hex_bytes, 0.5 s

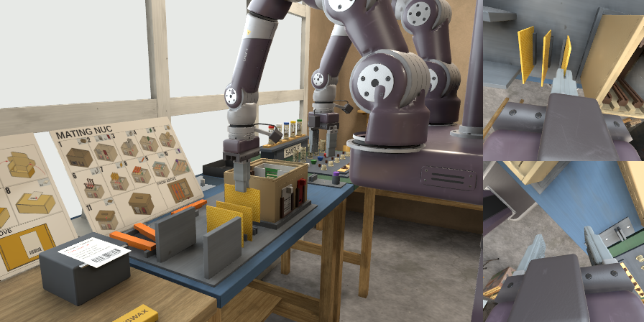R 256 224 1167, 0 100 0, -47 0 88, 70. L 0 259 891, 0 100 0, 53 0 85, 2. Base. Camera 379, 0 21 98, 100 1 0

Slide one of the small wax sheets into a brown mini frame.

8037FC7FE80080080040A81E90231F7FB817801FFF800800800
